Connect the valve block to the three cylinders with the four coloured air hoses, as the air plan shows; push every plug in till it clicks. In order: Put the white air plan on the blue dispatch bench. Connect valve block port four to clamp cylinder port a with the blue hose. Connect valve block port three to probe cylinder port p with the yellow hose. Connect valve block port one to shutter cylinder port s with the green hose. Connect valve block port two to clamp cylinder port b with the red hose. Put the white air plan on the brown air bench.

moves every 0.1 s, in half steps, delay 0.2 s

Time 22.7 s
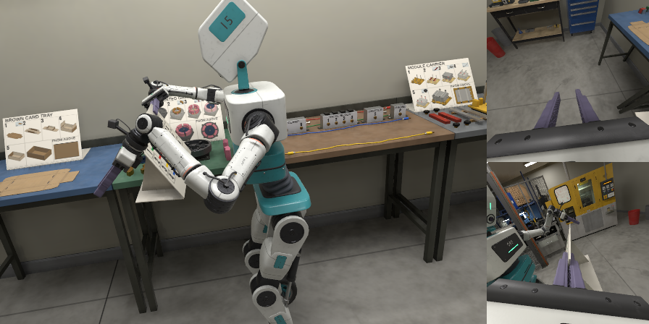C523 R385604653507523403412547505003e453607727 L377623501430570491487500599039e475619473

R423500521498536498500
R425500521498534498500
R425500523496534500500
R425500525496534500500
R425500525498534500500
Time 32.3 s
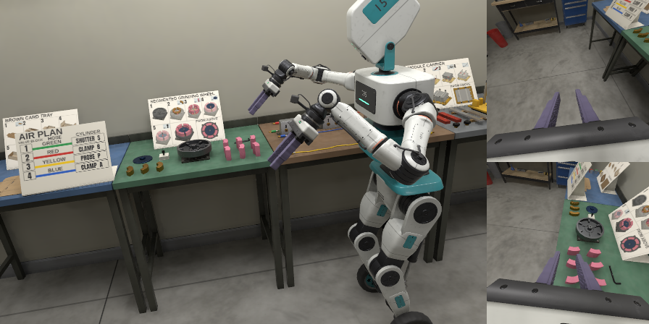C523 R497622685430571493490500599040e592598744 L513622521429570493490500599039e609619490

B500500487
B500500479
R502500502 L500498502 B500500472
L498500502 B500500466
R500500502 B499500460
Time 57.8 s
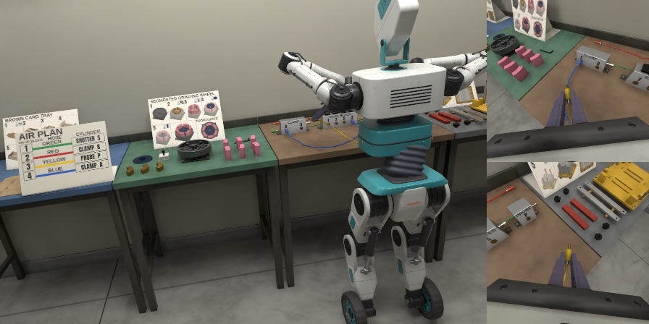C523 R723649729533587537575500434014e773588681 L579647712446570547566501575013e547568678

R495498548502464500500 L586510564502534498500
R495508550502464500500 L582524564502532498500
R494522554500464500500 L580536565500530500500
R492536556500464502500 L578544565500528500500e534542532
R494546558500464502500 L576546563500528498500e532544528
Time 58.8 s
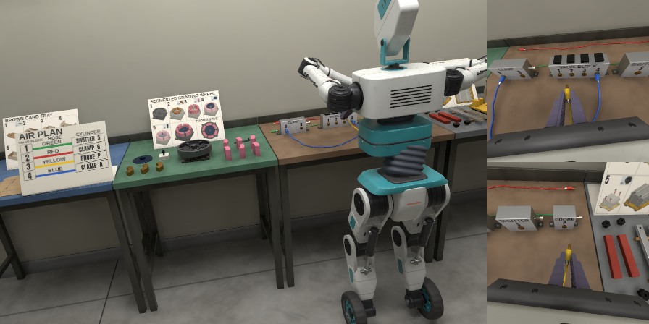C523 R720662760501587550600500499014e775595678 L626662748482570569597501525013e573582695

R493546540502490500500e480502531 L511546541500508498500
R494540534502494500500 L506542536500506498500
R496528524500496500500 L502532526
R497520514 L501518516502502500500
L499508508
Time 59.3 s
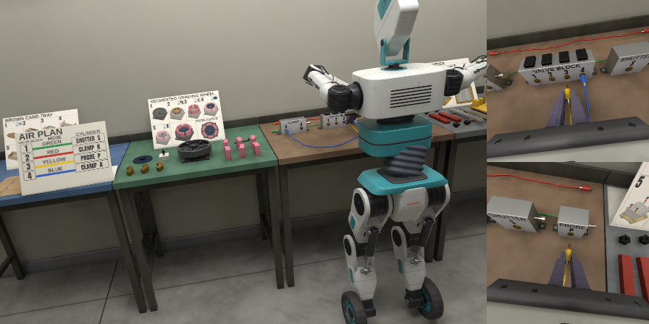C523 R719674771494587550599500513014e772596684 L633673759490571570599500515013e576589696

R500502502 L500502502500500500500
hold
hold
R499500514 L497500514
R498500526 L494500526
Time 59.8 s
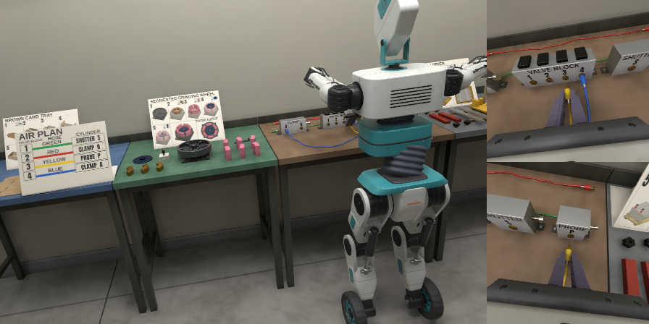C523 R719676773494587549599500513014e770596686 L633676761490570570599500514014e577591697

R498500528 L494502528
R496498524 L496500524
R497498516 L499498516
R499500510502498500500 L499500508
R500500506 L500498506
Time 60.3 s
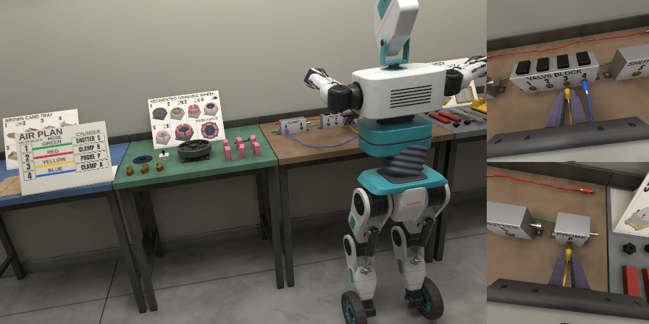C523 R718676779494587549599500513014e768596689 L632676767490571570599500514014e577592697

hold
hold
R499500508 L497498508
R499500514 L497498514
R497500522 L497498522
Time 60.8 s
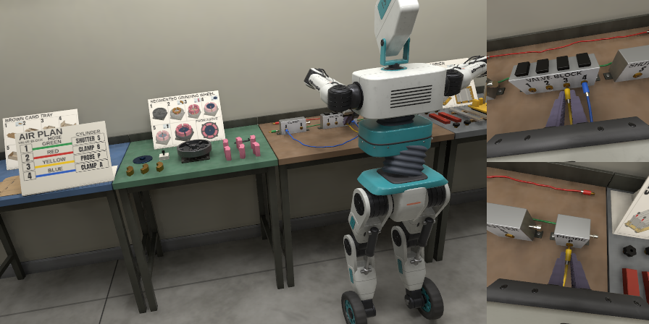C523 R718676780493587549599500514014e767597690 L632676768490571570599500514014e577592697

R496500526 L496498528e506498500
R496498528 L496498528
R496498530 L496498528
L497498522
hold
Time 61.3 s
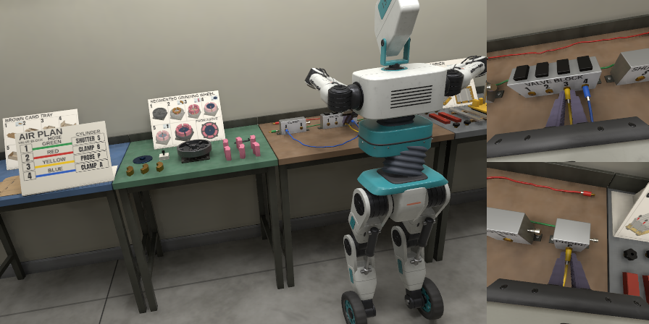C523 R718677782494588547599500514014e765597692 L631676771490572569599500514013e578592697

hold
L496498526
L496498530
hold
hold
hold
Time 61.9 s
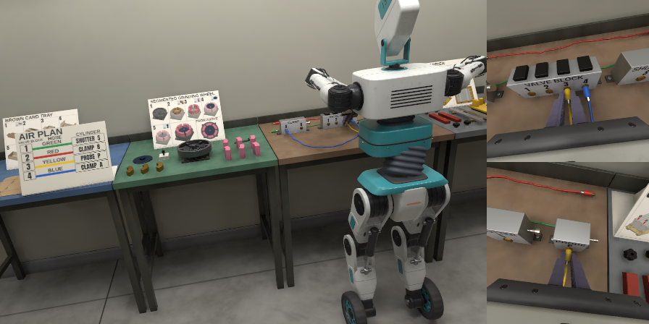C523 R718677782494588547599500514014e764597693 L631676771490573568599500514014e578593697

R499498508 L499498512
R500498496 L500498498
R500498494 L500498494
hold
hold
R500500496498500500515 L500498496500500500515
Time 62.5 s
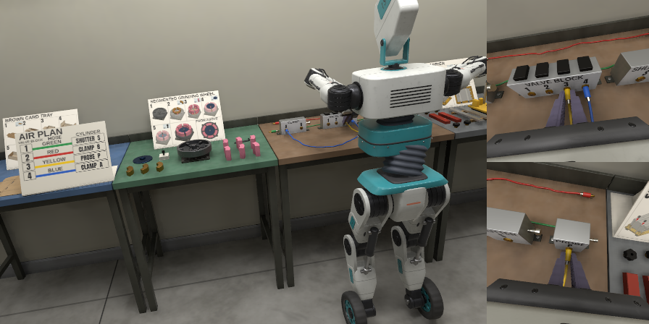C523 R718676782493586550599500514014e766597691 L631676771490571570599500514013e577593697

hold
hold
R500500494500500500500
hold
hold
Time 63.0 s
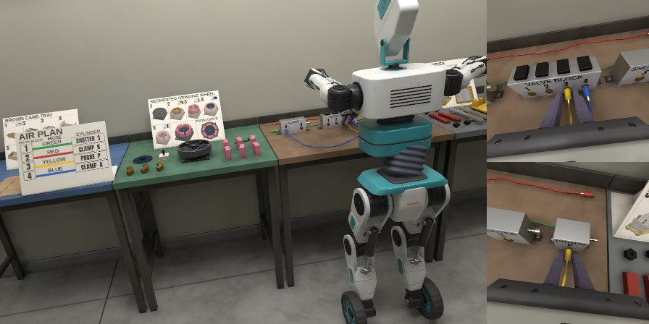C523 R718676782493587549599500514029e766597691 L632676770490570570599500514028e577593697

hold
hold
R500490496 L502490494
R503478492 L503476490
R503460486 L501454484
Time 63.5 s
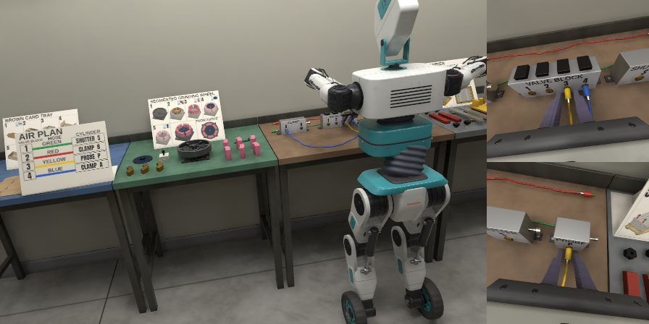C523 R718676781493587549599500514029e766597691 L632676770490571570599500514028e577592697

R501446482500502500500e513478481 L497442478500498500500e489452491
R501446480500506500500 L483446477498490500500e491456491
R501456482500514498505 L469462482494480498505
R497472490500522496500 L453478487492472495500
R492486493500528496504 L441488488492468495504
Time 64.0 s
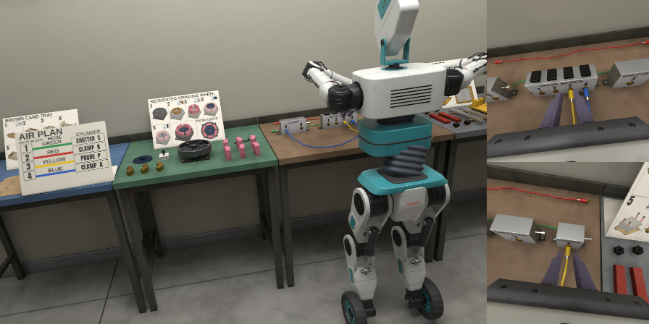C523 R718664777495586550599500510029e769593687 L630663765487571569598499519028e575584695

R490490495502530496500 L437492488494466496500
R492490495502532496500 L439494488494466496505
R494492494500532496500 L441494488492466495500
R492494493500532496503 L439492488492466495503e488494495
R492492493502532496500 L439492486492466495500e490492495
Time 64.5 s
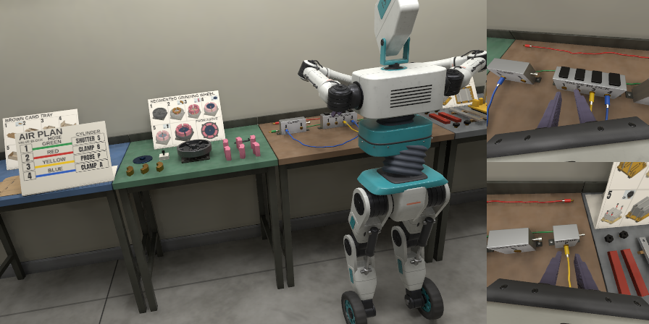C523 R717660775512586550598497483033e765590691 L614660761471576558588497548032e570582694

R492490493502532496504 L439492486492466495500
R493490491500532494500 L441492486492466495500
R493494491500532494500 L441494486492466495503
R493492491502532496500 L441494486492466497500
R493492491502532496504e460488525 L441492486492466497500
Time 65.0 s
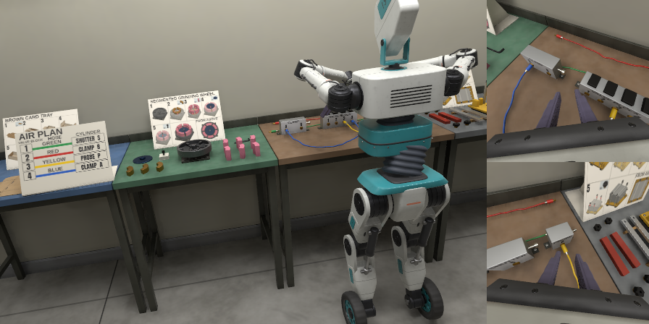C523 R714658773530584545588493454037e756588699 L597658758459582541568498574038e565580692

R493492491500530496500 L443492486492466495500
R491490491500530496500 L443492486494466496503
R491492489502532496500 L443492484494466496500
R493492489502532496503 L443492484492466495500
R493492489500532496500 L443492484492466495500
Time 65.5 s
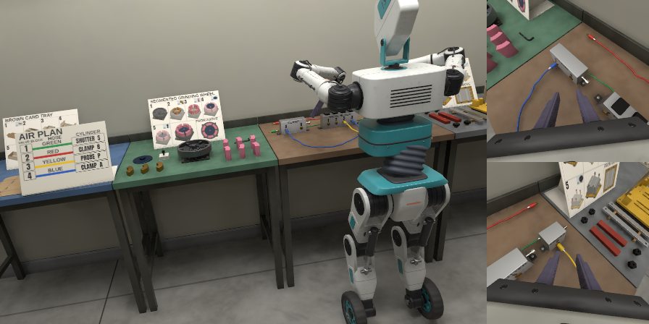C523 R712655771545582535570491430041e745586706 L581656754452585520540501591041e560581690

R491492491500532496500 L443492486492466495504
R489492489502532496500 L445492486492466495500
R491490489502532494503e455488513 L445492484492466495500
R491490489500532494500e451480511 L445490484494466498500
R489490489502530496500e453480509 L447490486494466498503
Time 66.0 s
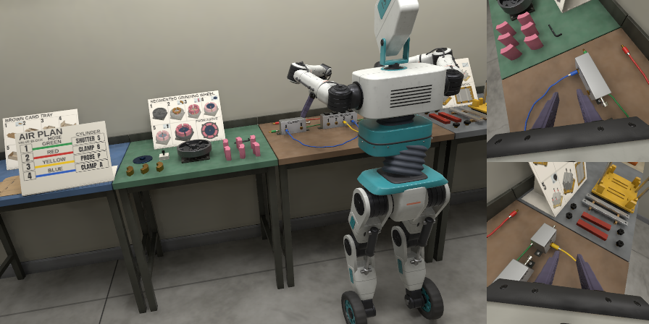C523 R710653767557580520545491411047e734587712 L565653750453588498509507599045e556582689

R489492489502530496500e453484507 L447492486492466495500
R491490489502532496503e451486507 L447492486492466495500
R489492491502530496500e457498507 L449492487492468495500
R491492491500526496500e466506506 L455492487494472498500
R492496493500518498500e476502502 L468494492496478500500
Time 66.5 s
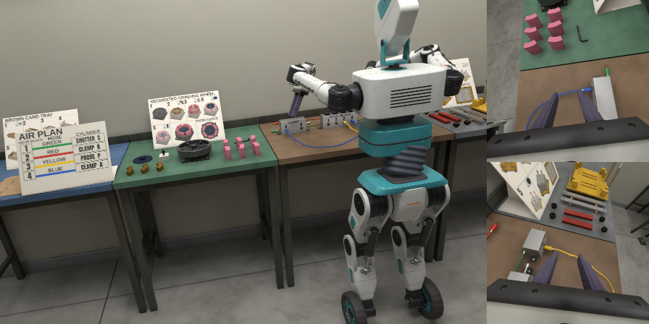C523 R706650764564577502513491401050e718582715 L549651745463590476474515595048e555585689

R496498496500512500500e484496501 L480496495498486500504
R498498498 L490498497
hold
hold
L500500500500500500497
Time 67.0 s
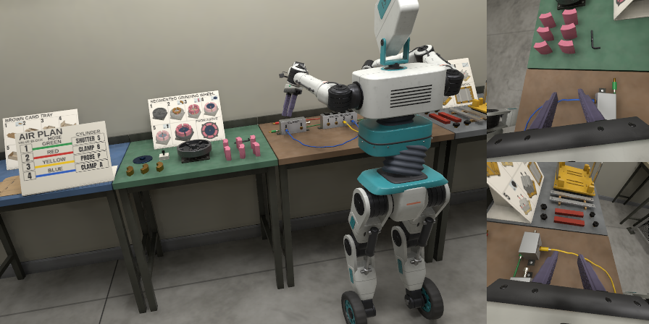C523 R705649763564577495503491400050e714582715 L544650744467589470463517591052e556586690

hold
hold
B504500500
B514500500
B529500500
R500504504500500498500 B543500500
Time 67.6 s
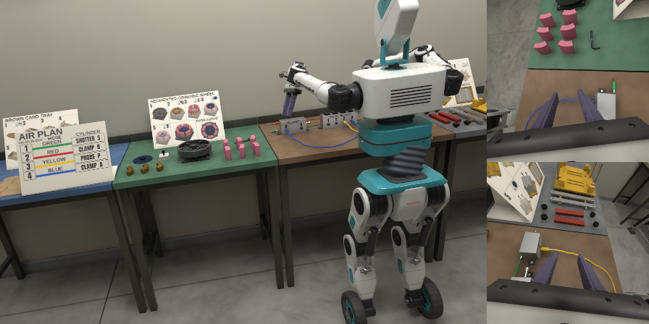C523 R705649764564577495504491400050e714582716 L544650744467589470463517591049e556586690

L500504506 B552500500
B556500500
B556500500
R500500500 B552500500
B543500500
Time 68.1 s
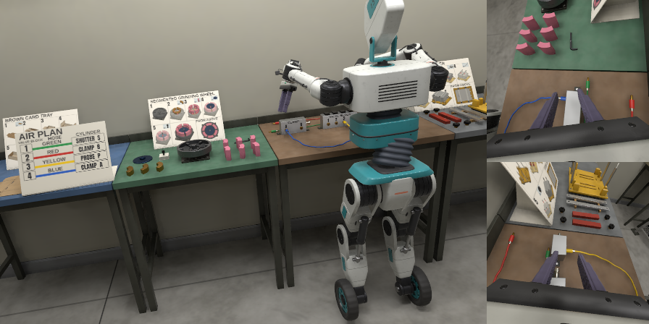C523 R701650793565576496504491400050e710582745 L539650774467589470463517591049e551586720

B530500500
B515500500
hold
hold
hold
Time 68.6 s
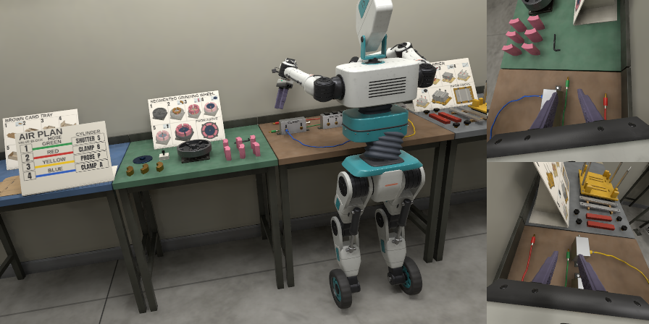C523 R698650808565576495503491400050e707582759 L537650788467589469463518591049e549586734

hold
hold
hold
R500502500500500500503 L500502500500500500503
R502510500 L500512498500498500500
R502524500498498500490 L500526496500498500489
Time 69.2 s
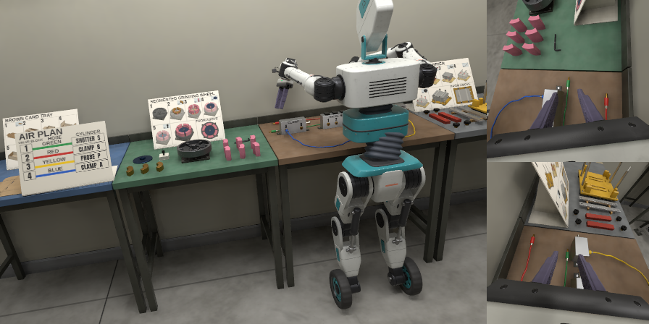C523 R698650807565576496504491400050e707582759 L537650787467589470463517591049e549586733

R506546500496496500500 L498548494500496500500
R508562503494496500479 L498568494500492500477
R510572503492496499500 L499576492500492500500
R508570503494496500500 L499572492500492500497
R506552502496496500500 L498556494500494500500
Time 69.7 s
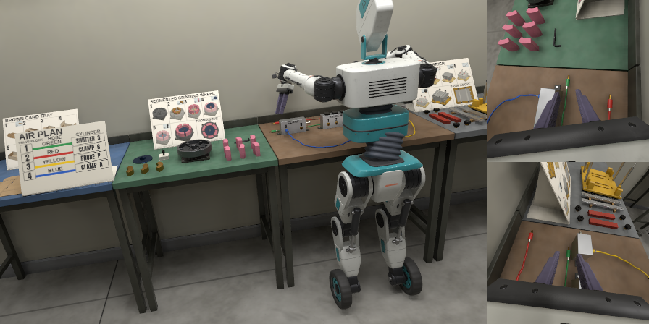C523 R700659807565576495506488401033e707587760 L537660786468589468460517590030e548591733

R504530502 L498534496500496500500
R502514500 L500514498
R500504500500500502503 L500504498
R500500500
hold
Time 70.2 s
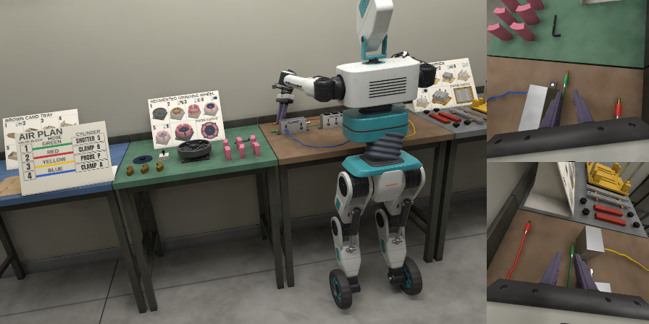C523 R701671807566575493508485402032e705594761 L536673785469589467455517588027e548598734

hold
R500500500500500500503
R500500500500500500496
hold
hold
R508502499500500500506
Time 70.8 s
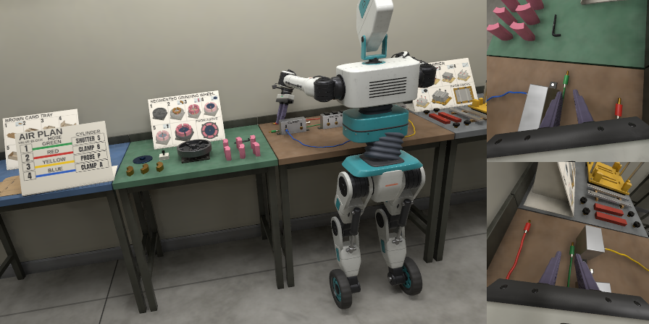C523 R701671807565576493508484402035e706594760 L536673784469589467456517588027e548598734

R518506499
R532510500
R542516499500502500500
R540518497
R530520498
